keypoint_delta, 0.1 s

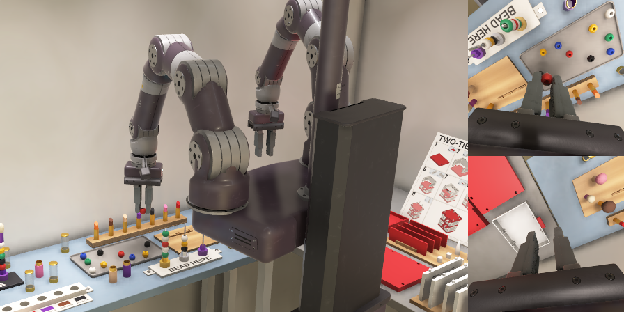R 122 661 1965, 0 100 -1, -93 0 -38, 26. L -204 756 1732, 0 100 1, -100 0 2, 16. Base. Camera 902, 2 33 94, 100 -5 0

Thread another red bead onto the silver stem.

R501500500499500500499500500 L551492492508500498496499502 B500500500
